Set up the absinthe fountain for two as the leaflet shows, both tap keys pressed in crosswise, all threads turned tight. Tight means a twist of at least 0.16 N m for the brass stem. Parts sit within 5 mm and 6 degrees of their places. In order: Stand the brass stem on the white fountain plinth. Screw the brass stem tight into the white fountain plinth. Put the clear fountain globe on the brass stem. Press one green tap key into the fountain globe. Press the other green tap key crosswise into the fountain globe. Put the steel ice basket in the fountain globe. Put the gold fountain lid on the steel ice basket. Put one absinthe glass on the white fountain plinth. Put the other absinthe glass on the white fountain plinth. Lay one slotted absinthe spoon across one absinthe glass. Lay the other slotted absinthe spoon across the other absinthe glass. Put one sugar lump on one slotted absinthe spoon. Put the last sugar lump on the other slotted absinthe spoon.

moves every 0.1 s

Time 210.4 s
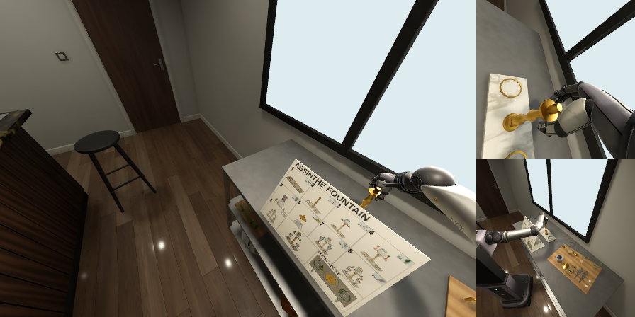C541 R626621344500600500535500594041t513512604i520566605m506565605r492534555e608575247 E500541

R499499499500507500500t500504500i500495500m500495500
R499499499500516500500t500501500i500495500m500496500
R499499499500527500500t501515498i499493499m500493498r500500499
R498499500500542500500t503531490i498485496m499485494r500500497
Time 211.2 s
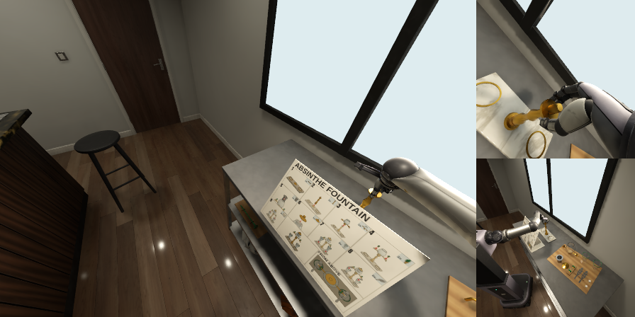C541 R626621344499600499590501543032t512517604i520562605m505561605r492534552e605569257 E500541

R500498500500567499500t504532488i498482495m500484494r500500498
R500498500501566499500t503525492i499487497m501488496r500500498
R500498500500565498500t502517496i499492498m501493498
R499498500500558499500t501506499i499498499m500498499r500500501
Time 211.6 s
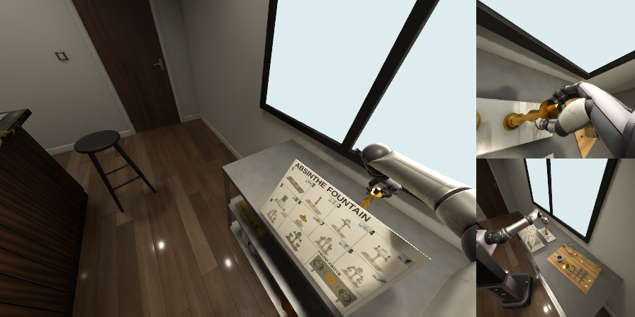C541 R627621343499600500596501473032t512515604i521561605m504560605r492534550e596564275 E500541

R499499500500548499500t501501500i500502500m499501500
R498499500501530500500t501500500i500503500m499502500
R499499500501512500500t502499500i500504500m499503500
R499498499501492500500t502498500i500505500m500504500
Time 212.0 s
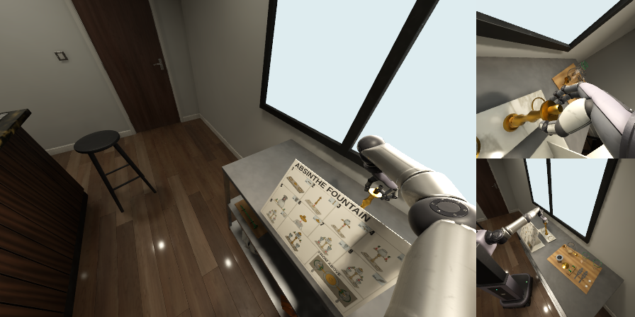C541 R626621343500600500577500437037t511513604i521564605m503563605r492534551e588566286 E500541

R499498499500475500500t502493499i500507500m501509500r500500502
R499498499500458500500t501495500i500503500m501506500r500500503
R499499499500446500500t500498500m501503500r500500503
R498499499500438500500i499500500m501499500r500500502
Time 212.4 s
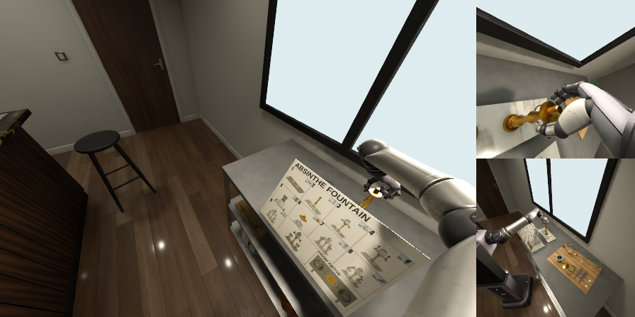C541 R627621344500600500592500461048t513508604i521569605m504570605r492534553e595563276 E500541

R498499499501434500500t500502500m501499500
R497499499501433500500r500500501
R497499499501433500500t500501500
R497499500500433500500
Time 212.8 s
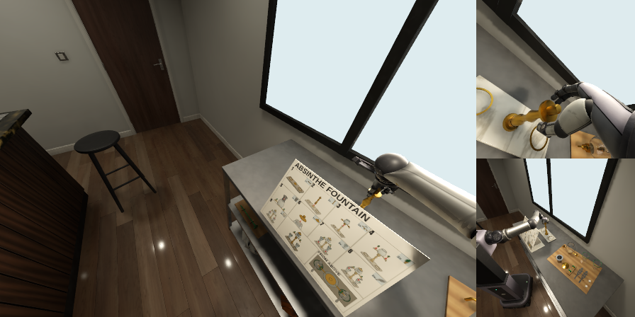C541 R627621344499600500595501531046t513509604i520569605m505569605r492534555e605567258 E500541

R498499500500435499500
R499499500501441499500
R499499500502452499500t500504500i500496500m500496500
R500499500502469499500t500505500i500495500m500495500
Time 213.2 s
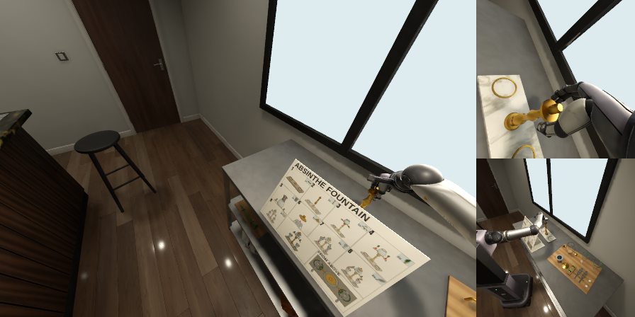C541 R626621344500600499553501585046t513510604i520569605m505569605r492534555e608574248 E500541

R500499500501486499500t500505500i500495500
R499499500500497500500t500504500i500495500m500495500
R499499500500505500500t500504500i500496500m500495500
R499499499500515500500t499500500i500501500m501500500
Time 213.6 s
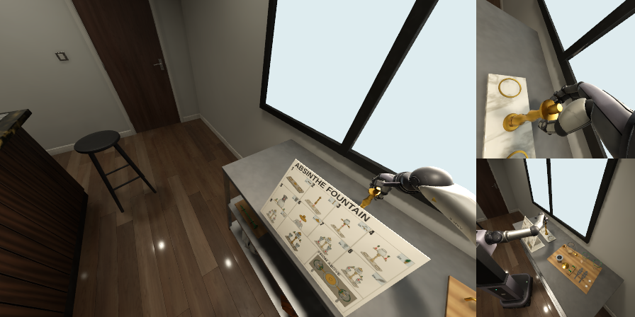C541 R626621344500600500538500593036t513514604i520563605m505563605r492534555e608575247 E500541

R499499499500527500500t501517497i499493499m500494498r500500499
R499499499500542500500t503533489i498485496m499486494r500500497
R499499500500554500500t506542482i498478494m499480492e494484526
R499499500500562500500m499480492
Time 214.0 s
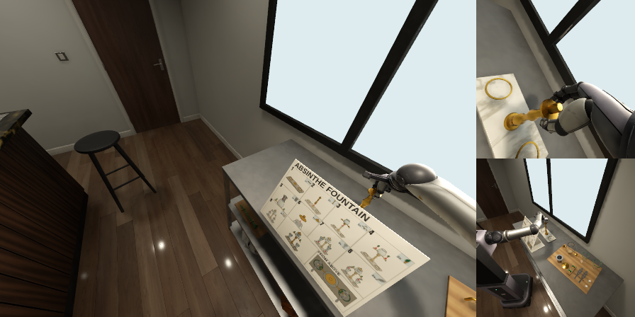C541 R626621344499600500570501572032t512517604i520563605m505562604r492534553e607572251 E500541

R499499501500565499500t506541481i498476493m500478492r500500498
R499499501500566499500t505539483i497478494m499480493r500500498
R500499500500566499500t504534486i497482495m499484494r500500498
R499499500500566499500t504528491i498486497m499487496r500500498
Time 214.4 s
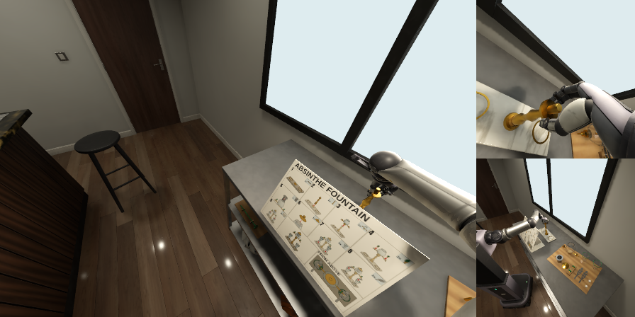C541 R626621344499600500600501509032t512516605i520561605m504560605r492534551e602565266 E500541

R500499500500565499500t503519495i499491498m501492497
R499499500500559499500t501507499i500497499m501497499r500500501
R499499500500549499500t501500500i500501500m500501500
Rt501499500i500503500m500502500
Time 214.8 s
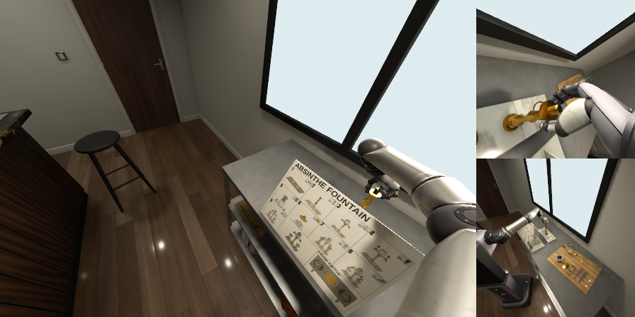C541 R627621343500600500587500451034t511514604i520561605m505561605r492534550e591566283 E500541

R498499500501512500500t502499500i500504500m500504500
R499498499501492500500t501498500i500505500m500504500
R499498498500475500500t501493499i500507500m500509500r500500502
R500498498500458500500t501495500i500504500m500506500r500500503
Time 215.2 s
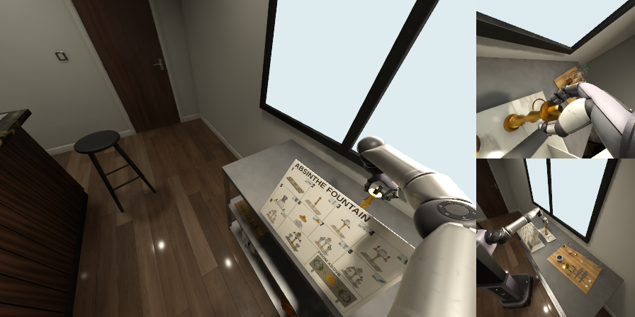C541 R626621344500600500581500441041t512512605i520566605m505565605r492534551e590565283 E500541

R499499499500446500500t501498500m500502500r500500503
R498499499500438500500r500500502
R497499499500435500500t500502500r500500502
R497499499500433500500
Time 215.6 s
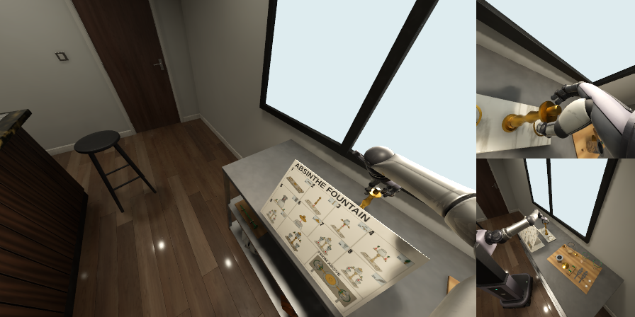C541 R627621344500600499600500504047t513509604i520569605m505569605r492534555e601564267 E500541

R497499500501433500500
R497500500501433500500
R498499500501434500500
R499499500501441499500
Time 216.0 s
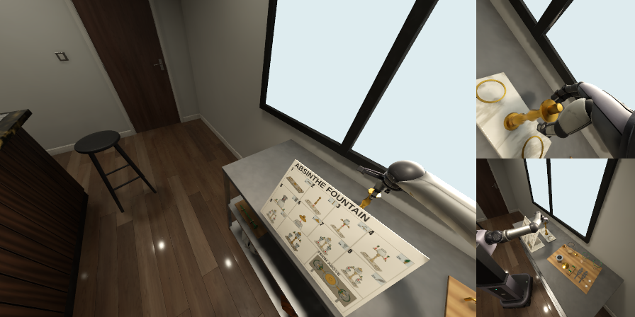C541 R626622344499600499571501570046t513509604i520569605m505569605r492534556e607572252 E500541

R500498500501451499500
R500498500501468499500
hold
hold
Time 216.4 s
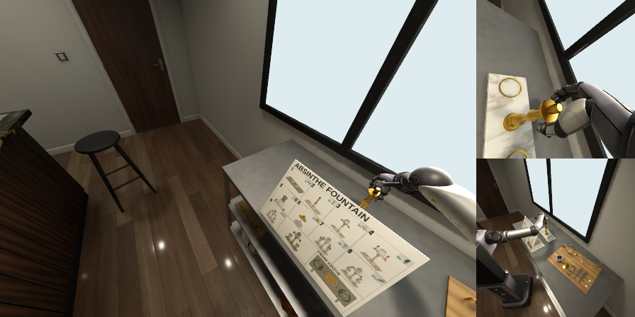C541 R626621344500600500536500593046t513510604i520569605m505569605r492534556e608575248 E500541

hold
hold
hold
R499500499500501500500t500504500i500496500m500496500
R499500499500503500500t500505500i500495500m500495500
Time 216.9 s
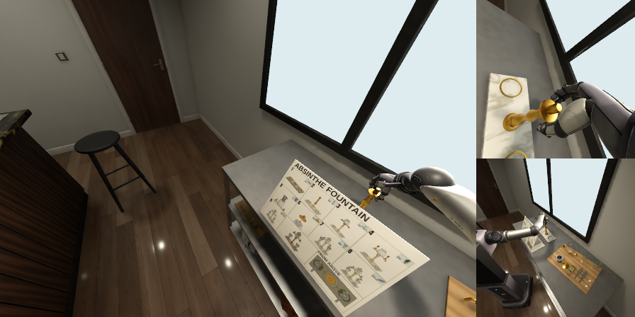C541 R626621344500600500534500594046t513510604i520569605m505569605r492534556e608575247 E500541

R499500499500505500500t500505500i500495500m500495500
R499499500500507500500t500504500i500495500m500495500
R498499500500516500500t500504500i500495500m500495500
R498499500500527500500t500499500i499500500m501500500
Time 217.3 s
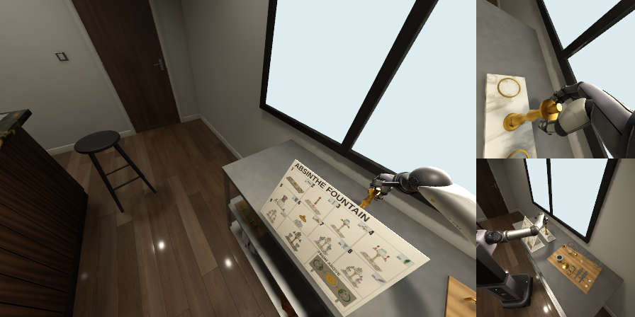C541 R626621344500600500539500592036t513514604i520564605m505563605r492534556e608575248 E500541

R498499499500542500500t502516497i499493499m500494498r500500499
R499500499500554500500t504533489i498485496m499486494r500500497
R499499500500561499500t505542481i498478493m499479491e489479535
R500499500500565499500t505540482
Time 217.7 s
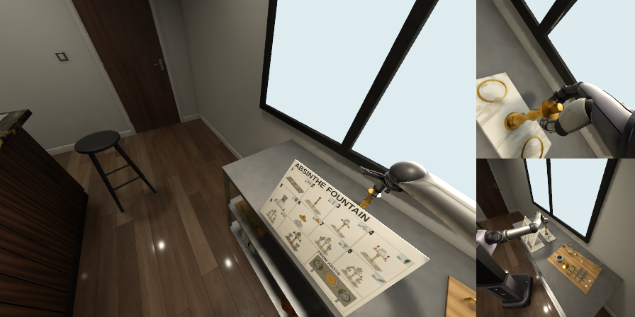C541 R626622344499600499581501559032t513517604i520562605m505562604r492534553e607570254 E500541

R500498500501566499500t505538484r500500498
R500498500501566499500t504531489i498483496m499483495r500500498
R500498500500566499500t503530489i497485496m499485495r500500498
R500499500500565499500t502522494i498490498m499490497
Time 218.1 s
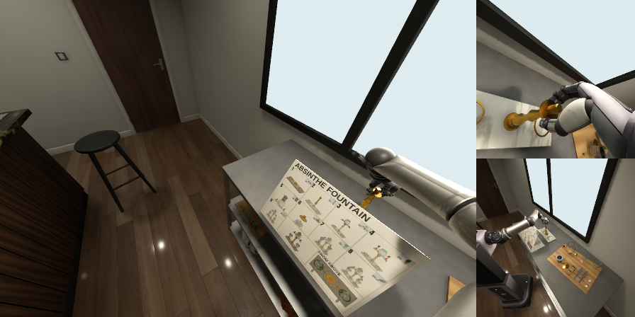C541 R627621344499600500600501490032t512516604i521561605m505560605r492534551e599564270 E500541

R499499500500559499500t501509499i499497500m500497499r500500501
R499499500500549499500t501501500i501501500m501501500
Rt501499500i501503500m501503500
R498499499500512500500t502499500i501504500m501504500
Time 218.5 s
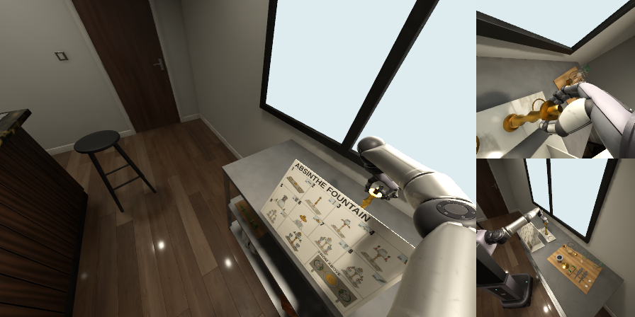C541 R627621344500600500581500441035t511514605i520562605m505562605r492534552e588566285 E500541

R499499499501492500500t502498500i500505500m500504500
R499498499501475500500t502493499i500506500m500507500r500500502
R499498499500458500500t501495500i499503500m500504500
R499498499500446500500t500498500i499502500r500500503
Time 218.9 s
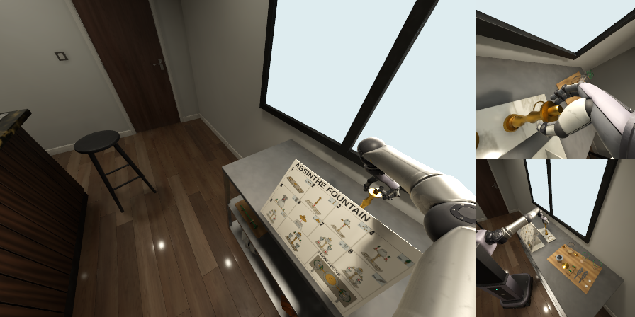C541 R627621344500600500589500454047t513509604i521568605m506569605r492534553e592564280 E500541

R498499499500438500500
R497499499500434500500t500502500
R497499499501433500500
R497499499501433500500
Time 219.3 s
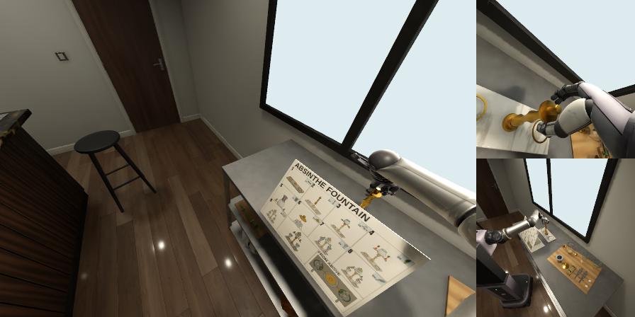C541 R627621344500600499599500513047t513509604i520568605m506569605r492534555e603565263 E500541

R497499499501433500500
R498499500500435500500
R499499500501441499500
R500499500501452499500t500504500i500496500m500496500
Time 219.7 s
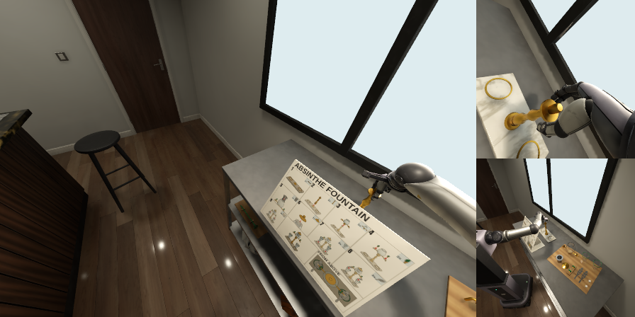C541 R626621344499600499559501581046t513510604i520568605m506569605r492534555e608573250 E500541

R500499500501469499500t500505500i500495500m500495500
R500499500501486499500t500505500i500495500
R499499500501497500500t500504500i500495500m500495500
R499499500500505500500t500504500i500496500m500495500
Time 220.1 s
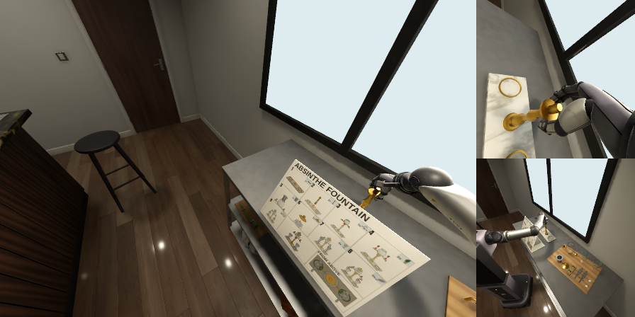C541 R626621344500600500537500593037t513514604i520564605m506564605r492534555e608575247 E500541

R499499500500515500500t500507499m499497499
R499499499500527500500t502524494i499489498m499490497r500500498
R498499499500542500500t504539485i498482495m499483493
R499499500500554500500t505541481i497479493m499481492r500500497
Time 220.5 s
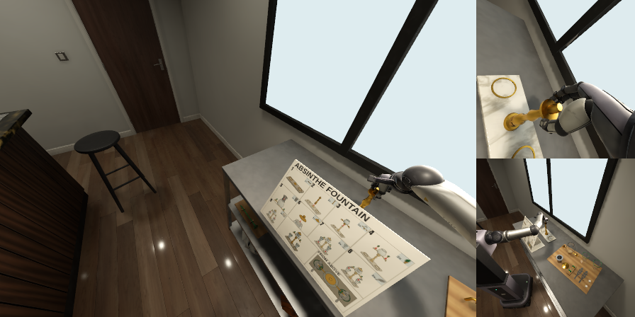C541 R626621344499600500558500581032t512517604i520563605m505562605r492534554e608574249 E500541

R499499500500562499500t506542480i497476492m500479491e488475538
R499499501500565499500t506540482i497477493m500480492r500500498
R500499500501566499500t506536485i498479494m500482494r500500498
R500499501501566499500t505531489i498483496m499485496r500500498
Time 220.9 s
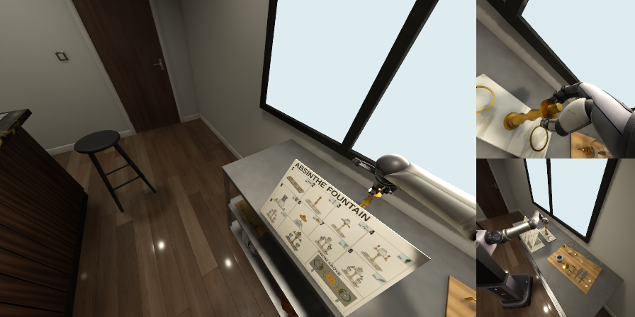C541 R626621344499600500596501526032t511517604i520562605m505561604r492534551e604565262 E500541

R500499500500567499500t504524493i498487497m499489497r500500498
R500499501500565499500t503516497i499492499m500494499
R499499501500559499500t501506499i500498499m500498499r500500501
R498499500500548499500t500501500i500502500m500501500
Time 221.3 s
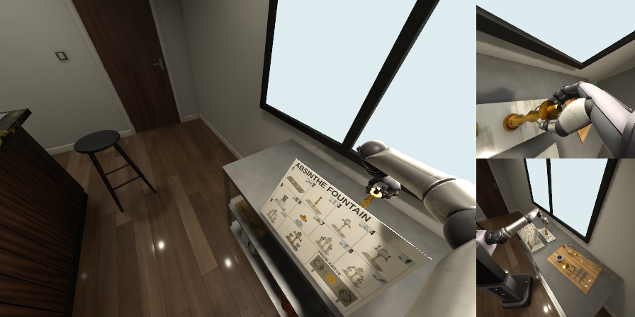C541 R627621343500600500590500457033t510514605i520561605m505560605r492534550e593563280 E500541

R498499500500531500500t501500500i500503500m500503500
R498499500500512500500t502499500i500504500m500504500
R499499499500492500500t502498499i500505500m500504499
R499499498500475500500t502492499i500507500m500508500r500500502
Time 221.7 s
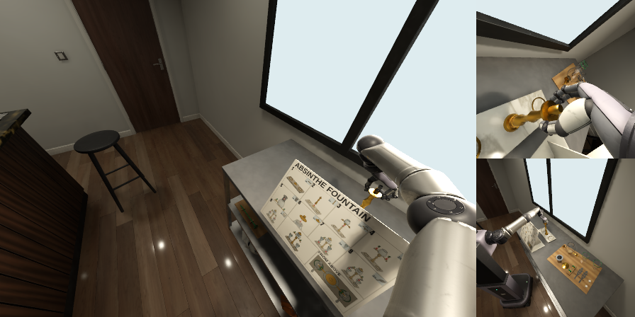C541 R626621344500600500577500437038t511513605i520564605m505564605r492534551e587565285 E500541

R499498498500458500500t501495500i500504500m501506500r500500503
R499499498500446500500t501498500m501502500r500500503e536495449
R498499499500438501500r500500502
R498499500501434501500t500502500m500499500r500500502
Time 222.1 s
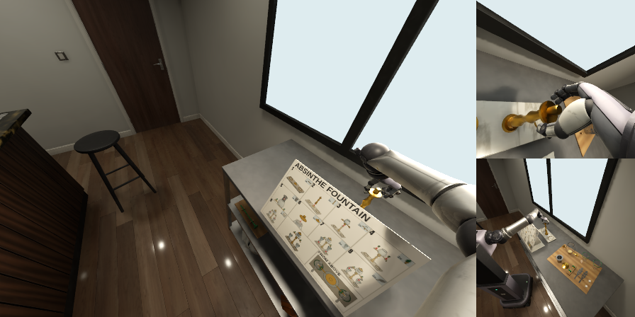C541 R627621343500600499597500477048t512508604i520569605m506569605r492534554e598563272 E500541

R497498500501433500500i499500500
R497499500501433500500
R497499499501433500500
R498499499501434499500
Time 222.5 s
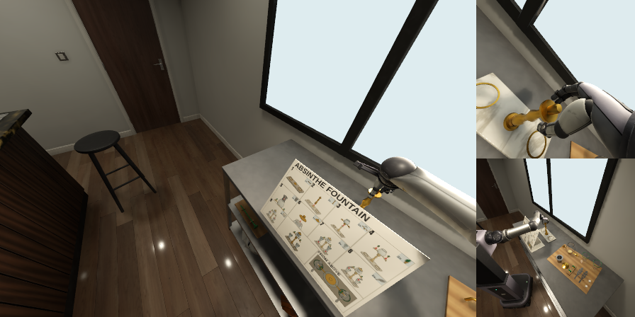C541 R626621344499600499583501556047t512510604i520569605m505569605r492534556e606569255 E500541

R499499500501441499500
R500499500501451499500
R500499500501468499500
hold
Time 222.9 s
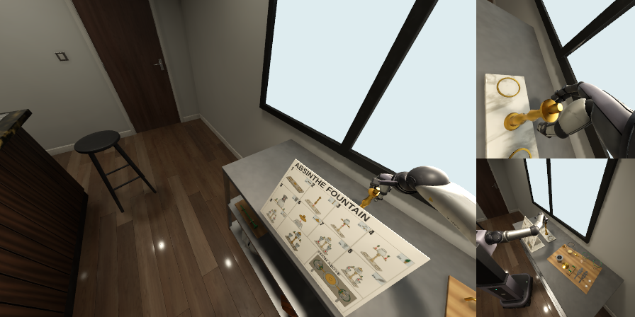C541 R626621344500600500539500592047t512510604i520569605m505569605r492534556e608575248 E500541

R499498500
hold
hold
hold
R499500500500502500500t500505500i500496500m500496500
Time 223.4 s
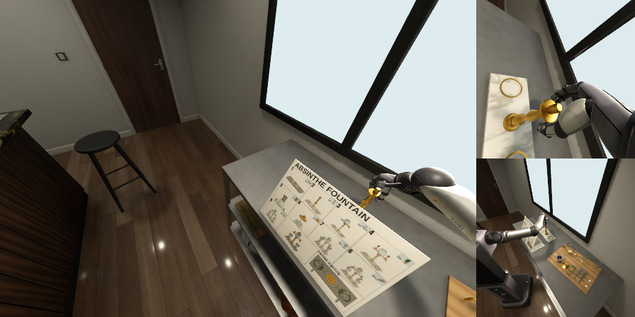C541 R626621344500600500534500594047t512510604i520569605m505569605r492534556e608575247 E500541

R499500500500503500500i500495500m500495500
R499500500500504500500t500505500i500495500
R499499499500507500500t500504500i500495500m500495500
R499499499500516500500t500504500i500496500m500496500
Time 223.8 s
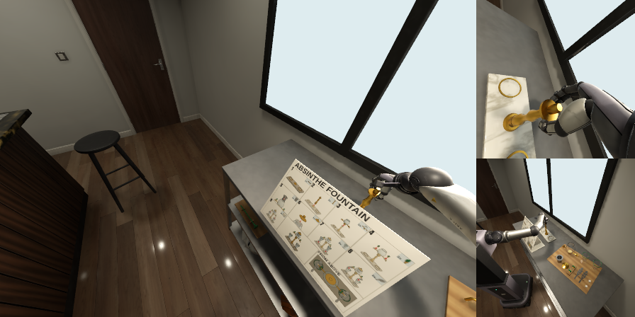C541 R626621344500600500537500593038t512514604i520564605m505564605r492534556e608575247 E500541

R499499499500527500500t501500500i501500500m500501500
R498499500499542500500t502516497i499493499m500493498r500500499
R498499500500554500500t504532490i498484496m499486495r500500497
R499499500500561499500t505541482i497478494m499480492
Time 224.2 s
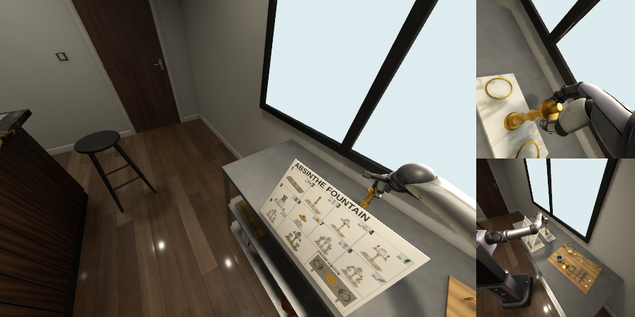C541 R626621344499600499570501571033t512517604i520563605m505562605r492534555e607572251 E500541

R499499500501565499500
R500499500501566499500t506541481i498476493m500479492r500500498e477476553
R500498500500567499500t505540482i498477493r500500498
R500499500500567499500t505536486i498480495m500482494r500500498
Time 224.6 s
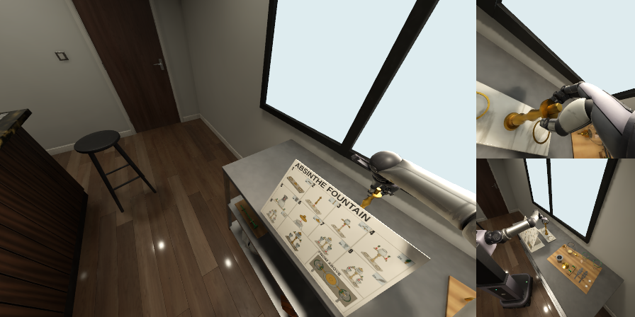C541 R627621344499600500600501508032t512517604i521561605m506561605r492534552e601564266 E500541

R500499500500565499500t503526492i498487497m499488496
R499499500500558499500t502510498i499496499m499496499r500500501
R499499500500548499500t501500500i500502500m500501500
R499499500500530500500t502499500i500503500m500503500
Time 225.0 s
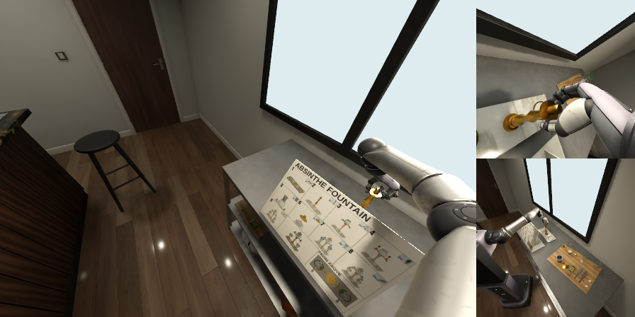C541 R627621343500600500587500451033t510515604i520561605m505561605r492534551e590564283 E500541

R499499500501512500500t502499500i500504500m500504500
R499499499501492500500t502498500i500505500m500504500
R499499498500475500500t501493500i500506500m500507500r500500502
R499498498500458500500t501494500i500503500m500505500
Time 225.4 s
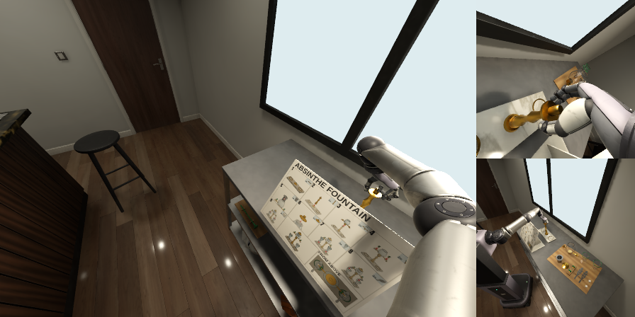C541 R627621344500600500583500444043t512511605i520567605m505566605r492534552e589564283 E500541

R499499498500446500500t501498500i500502500m500502500r500500503
R498499499500438500500e537504443
R497499499500435500500t500502500
R497499500501433500500
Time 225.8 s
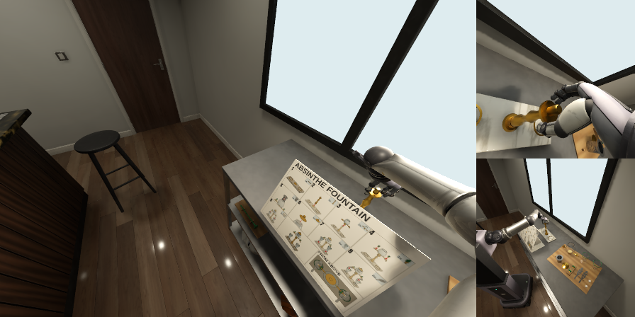C541 R627621343500600499600500495047t513509605i520569605m505569605r492534555e600564267 E500541

R497499500501433500500
R497499500501433500500
R498499500501434500500
R499499500501441499500
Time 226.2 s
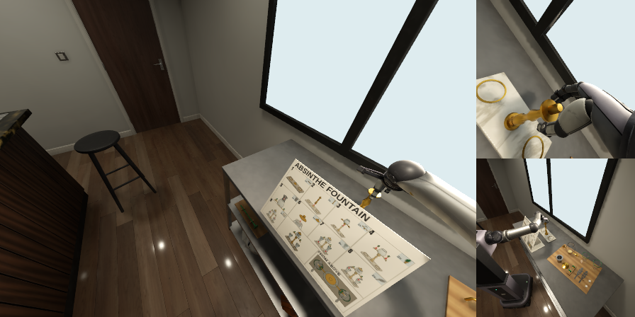C541 R626621344499600499571501570046t513510605i520569605m505569605r492534555e607572252 E500541

R500498500501452499500t500504500i500496500m500496500
R500498500501470499500t500505500i500495500m500495500
R500499500501486499500t500505500i500495500m500495500
R499499500501497500500t500504500i500495500m500495500
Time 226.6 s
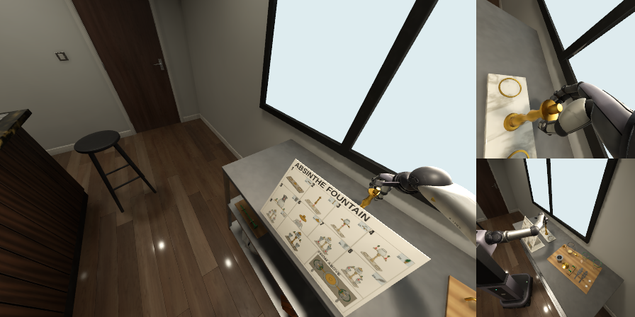C541 R626621344500600500537500593038t513514605i520564605m505564605r492534555e608575248 E500541

R499499499500505500500t500504500i500495500m500495500
R499499499500515500500t500508499i499496499m500497499
R499500499499527500500t502525493i498489497m500490496r500500498
R499499499500542500500t505539484i497481494m500482492
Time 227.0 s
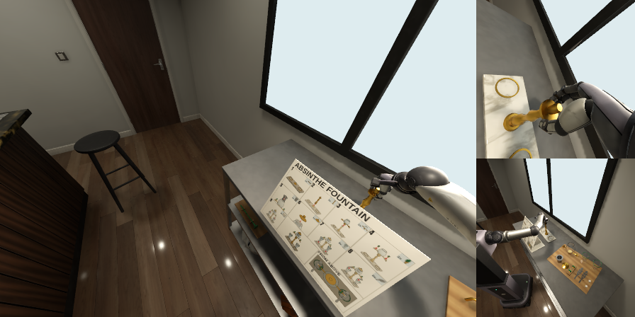C541 R626621344500600500545500589035t512515605i520563605m505562605r492534555e608575248 E500541

R499499500500554500500t506541482i498479494m499481492r500500497
R499499500500562499500t506541481i498476493m499479492
R499499500500565499500i497477493r500500498
R500499501500566499500t505536485i497479494m500482494r500500498
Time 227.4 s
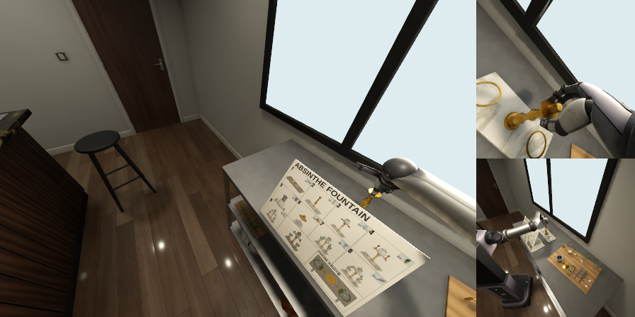C541 R626621344499600499590501543031t512517604i521562605m504561604r492534552e605567258 E500541

R500499500500566499500t504530489i497484496m501486495r500500498
R500499500500566499500t503523493i498488497m501491497r500500498
R499499500500565499500t502515497i499493499m501495499
R499499500500559499500t501506500i500498500m499498500r500500501
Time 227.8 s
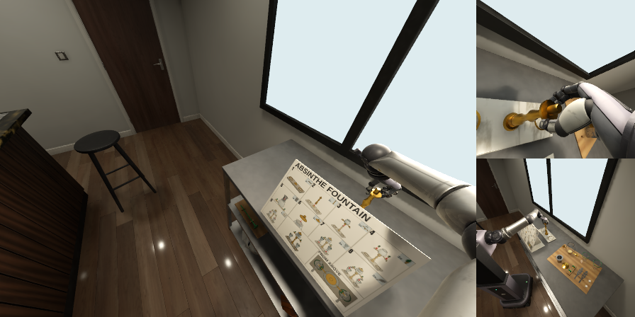C541 R627621343499600500598501481032t512515604i520561605m505560605r492534550e596562276 E500541

R498499500500548499500t501501500i500501500m499501500
R498499500501530499500t501500500i500503500m499502500
R498499500501512500500t502499500i500504500m500503500
R499499499500492500500t501497500i500505500m500504500
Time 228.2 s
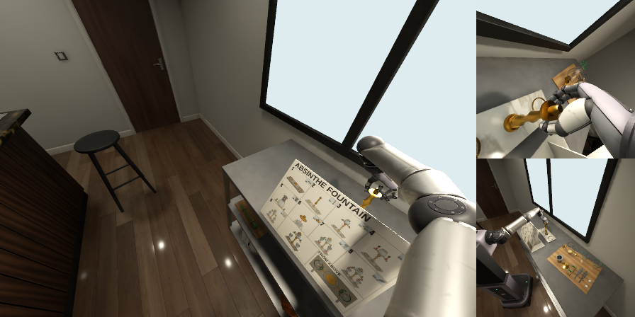C541 R626621344500600500577500437037t511513605i520563605m504563605r492534551e587565286 E500541

R499499499500475500500t502492499i500507500m500509500r500500502
R500498499500458500500t501495499i500504500m501507500r500500503e530492462
R499499499500446500500t501498500m501503500r500500503
R498498499500438500500t500502500m501499500r500500503
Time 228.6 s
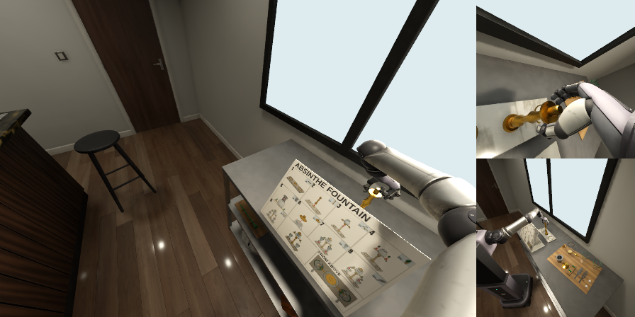C541 R627621344500600500592500461049t513508604i521569605m504570605r492534553e595563276 E500541

R497499499501435500500
R497499499501433500500i499500500
R497499499501433500500
R497499500500433500500
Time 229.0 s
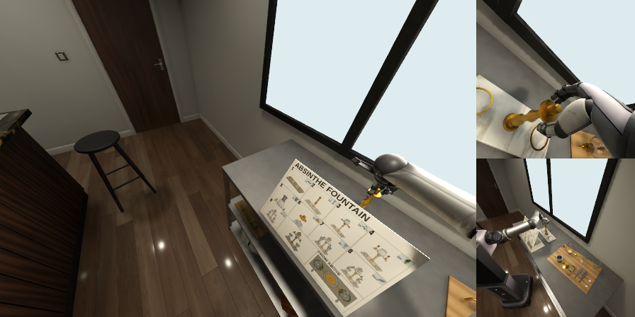C541 R627621344500600500592500540047t513509604i520569605m505569605r492534555e605567258 E500541

R498499500500434500500
R499499500501441499500
R500498500502451499500
R500498500502468499500
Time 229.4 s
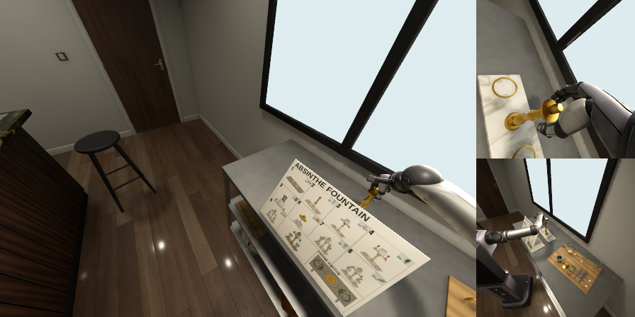C541 R626622344499600499553501585046t513509604i520569605m505569605r492534555e608574248 E500541

hold
hold
hold
hold
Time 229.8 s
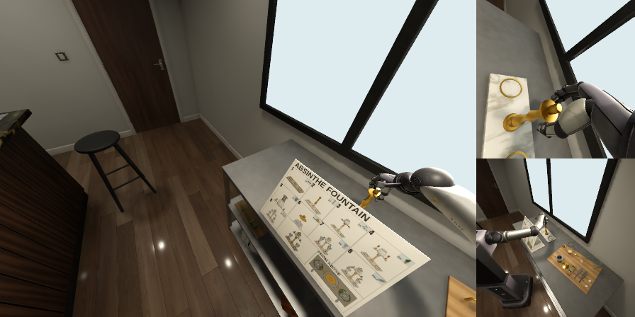C541 R626621344500600501534499594046t513509604i520569605m505569605r492534555e608575247 E500541

hold
R499500499499501500500t500505500i500496500m500496500
R499500499499503500500i500495500m500495500
R499500500500504500500t500505500i500495500m500495500
R499499500500507500500t500504500i500495500m500495500
